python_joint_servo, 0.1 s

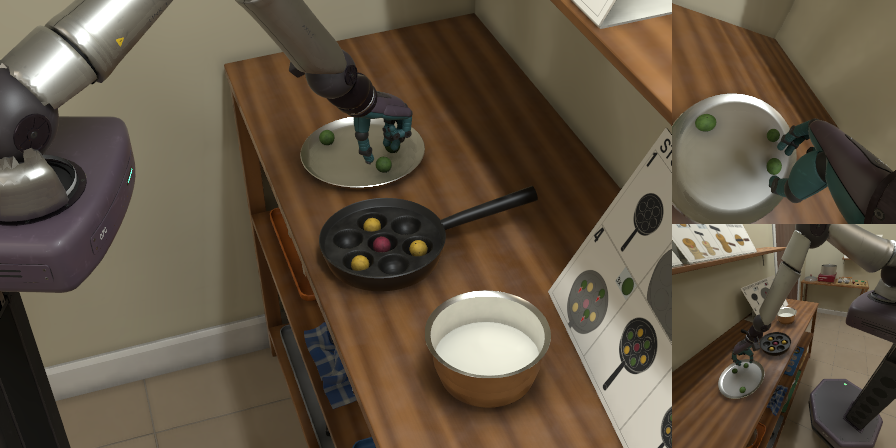R joints -52 70 0 79 -16 -6 14, 436 501 50, 0 0 -100, 59 80 0, 39, tips 15 20 124, 24 74 126, 6 74 126, -10 40 66, -21 39 59. Torso joints 821. Camera 619 -1037 1120, -14 77 -62, 99 12 -7
arm.servo_j([-0.900, 1.219, -0.006, 1.377, -0.271, -0.104, 0.245])
arm.gripper.move(0.039)
arm.move_thumb(0.015, 0.020, 0.124)
arm.move_index(0.024, 0.074, 0.126)
arm.move_middle(0.006, 0.074, 0.126)
arm.move_ring(-0.010, 0.040, 0.066)
arm.move_little(-0.021, 0.039, 0.059)
torso.move(0.821)

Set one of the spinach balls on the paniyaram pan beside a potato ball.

arm.servo_j([-0.900, 1.242, -0.008, 1.361, -0.270, -0.112, 0.244])
arm.gripper.move(0.033)
arm.move_thumb(0.015, 0.025, 0.124)
arm.move_index(0.024, 0.068, 0.126)
arm.move_middle(0.006, 0.068, 0.126)
arm.move_ring(-0.010, 0.040, 0.065)
